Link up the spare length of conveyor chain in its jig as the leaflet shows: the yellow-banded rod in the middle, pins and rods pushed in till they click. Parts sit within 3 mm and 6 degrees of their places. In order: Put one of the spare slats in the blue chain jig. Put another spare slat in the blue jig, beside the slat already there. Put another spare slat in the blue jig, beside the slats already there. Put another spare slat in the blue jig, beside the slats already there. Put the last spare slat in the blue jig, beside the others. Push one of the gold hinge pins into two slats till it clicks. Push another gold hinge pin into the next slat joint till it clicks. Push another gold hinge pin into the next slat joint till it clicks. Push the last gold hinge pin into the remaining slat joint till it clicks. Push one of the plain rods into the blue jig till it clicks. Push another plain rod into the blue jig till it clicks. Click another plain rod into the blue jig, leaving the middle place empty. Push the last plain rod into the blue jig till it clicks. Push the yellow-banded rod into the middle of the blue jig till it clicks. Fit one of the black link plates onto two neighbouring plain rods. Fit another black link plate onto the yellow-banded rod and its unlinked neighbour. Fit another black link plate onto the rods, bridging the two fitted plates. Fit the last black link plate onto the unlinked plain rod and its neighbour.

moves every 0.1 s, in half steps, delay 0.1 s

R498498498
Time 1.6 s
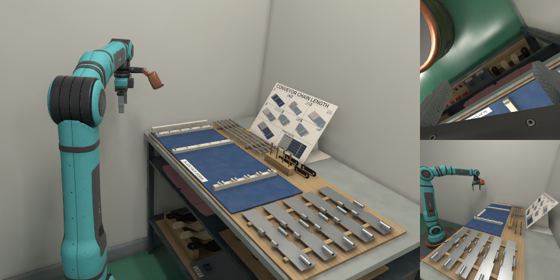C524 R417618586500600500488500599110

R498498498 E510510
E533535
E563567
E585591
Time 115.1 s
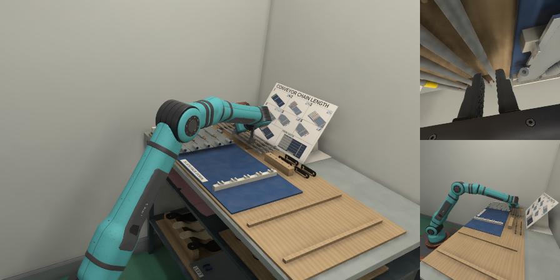C524 R542665648462564567413500450017

hold
hold
R498498496500500500483
hold
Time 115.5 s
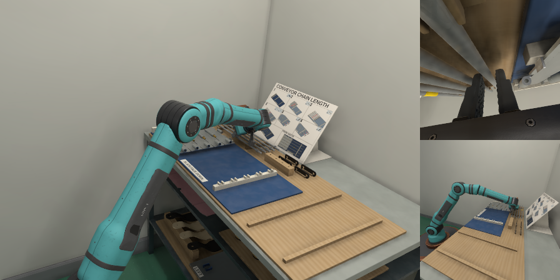C524 R542667648462564567413500450013

hold
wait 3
R498474496
R498450492
R492424474
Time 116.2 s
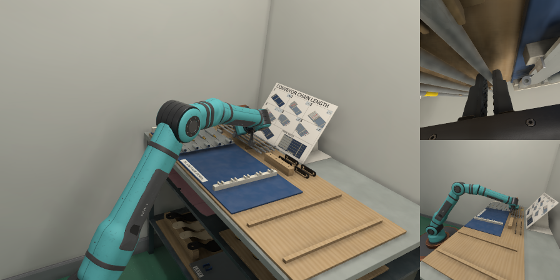C524 R542665648462564567413500450009

R486418448
R476434413
R468458383498500499500
R463476364
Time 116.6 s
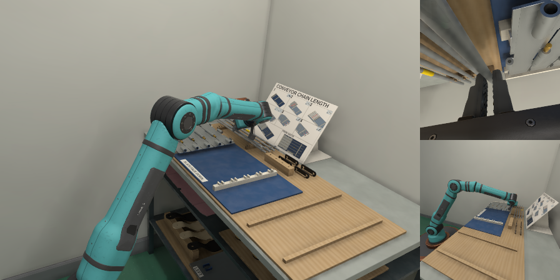C524 R539655637462564567413500451009

R458488356
R460492353498500499500
R460492353
R460492353497500498500
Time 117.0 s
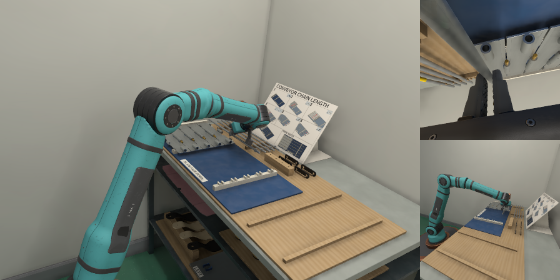C524 R533653615463565567413500451009

R459492353
R458492352
R458492352
R458492352
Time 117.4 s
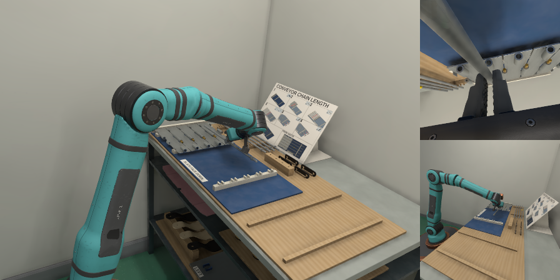C524 R527653592463565566413501451009

R459492353497500501500
R459492353
R459492353496500500500
R460492351
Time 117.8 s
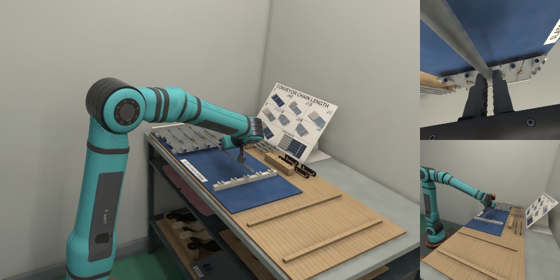C524 R520652568463566566413500451009

R461494354
R461498357
R465508367498500499500
R472532399
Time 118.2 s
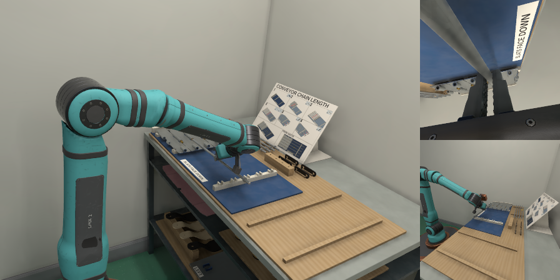C524 R514652546464567565413500451009

R479554435
R483558481
R482544511
R485522519
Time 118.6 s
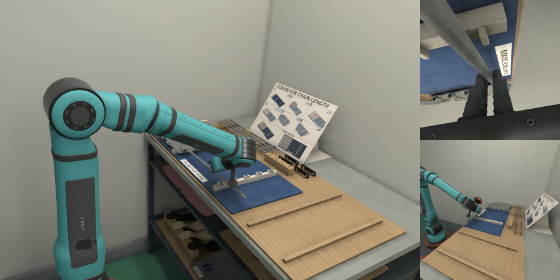C524 R511660539464567565413500451009

hold
hold
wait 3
R493498508
R488498516
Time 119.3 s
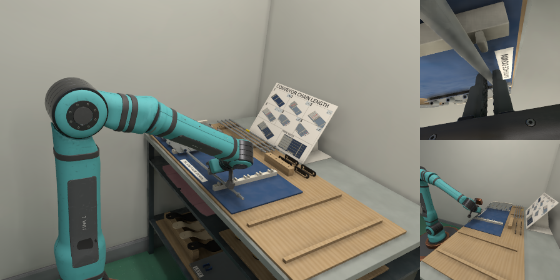C524 R510662541464567564413500451009

R485498522
R486496520
R489496515
R491496511
